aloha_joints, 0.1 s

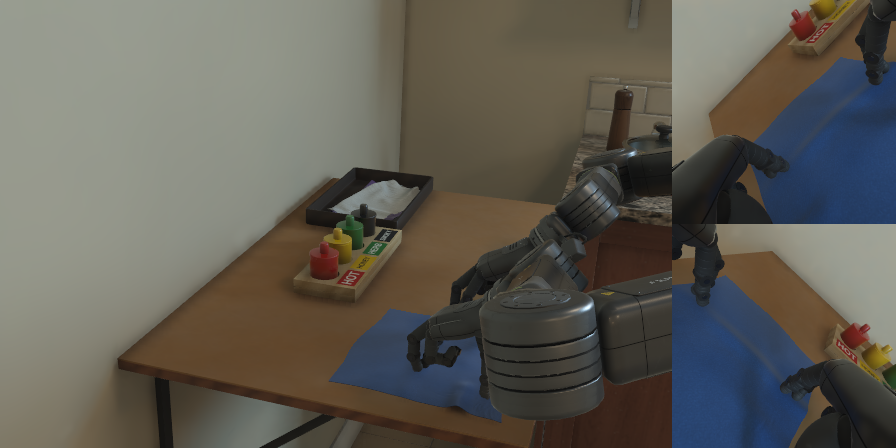R joints 65 37 -81 131 -152 90 -103, 394 -67 933, 9 2 -100, 98 19 9, 83, tips 16 1 126, 23 99 126, 6 100 125, -10 40 65, -21 39 59. L joints 88 47 -105 132 34 -72 86, 406 116 932, 9 -2 -100, -97 21 -9, 83, tips 15 2 125, 24 -96 127, 7 -97 125, -10 -40 66, -22 -39 59. Torso joints 319. Base. Camera 179 1085 1531, 36 -86 -36, -92 -39 1
[1.535, 0.822, -1.828, 2.308, 0.585, -1.251, 1.504, 0.87, 0.015, 0.002, 0.125, 0.024, -0.096, 0.127, 0.007, -0.097, 0.125, -0.010, -0.040, 0.066, -0.022, -0.039, 0.059, 1.137, 0.649, -1.410, 2.293, -2.647, 1.564, -1.793, 0.87, 0.016, 0.001, 0.126, 0.023, 0.099, 0.126, 0.006, 0.100, 0.125, -0.010, 0.040, 0.065, -0.021, 0.039, 0.059, 0.319, 0.000, 0.000, 0.000]

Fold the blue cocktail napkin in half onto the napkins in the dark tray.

[1.544, 0.798, -1.814, 2.236, 0.640, -1.214, 1.461, 0.81, 0.015, 0.000, 0.125, 0.024, -0.093, 0.125, 0.007, -0.092, 0.125, -0.010, -0.040, 0.065, -0.021, -0.039, 0.059, 1.155, 0.633, -1.398, 2.215, -2.607, 1.523, -1.834, 0.82, 0.015, 0.000, 0.125, 0.023, 0.091, 0.125, 0.006, 0.095, 0.125, -0.010, 0.040, 0.067, -0.021, 0.039, 0.059, 0.319, 0.000, 0.000, 0.000]
